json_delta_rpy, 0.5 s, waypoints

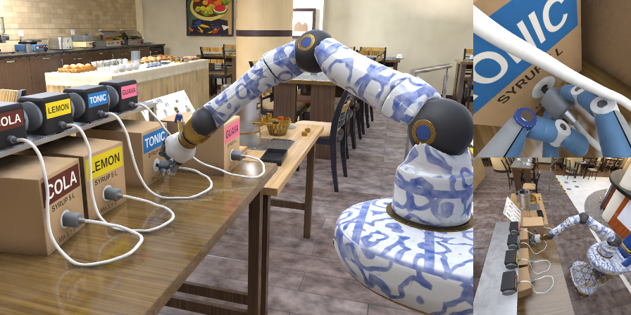R 780 -226 861, 70 -34 -62, -71 -39 -59, 31, tips 0 28 102, 20 9 150, -20 8 150. Base. Camera 102 902 1252, 36 -89 -28, -93 -37 0

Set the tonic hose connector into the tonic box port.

{"arm": {"position": {"x": 13.6, "y": -0.4, "z": 2.2}, "grip": 0.12, "thumb": {"thumb_x": 0.0, "thumb_y": -0.2, "thumb_z": -0.6}, "index": {"index_x": -10.6, "index_y": -1.7, "index_z": -3.4}, "middle": {"middle_x": 10.7, "middle_y": -2.2, "middle_z": -3.5}}, "base": {"forward": 0.2, "left": 0.0, "turn_left": 0.0}}
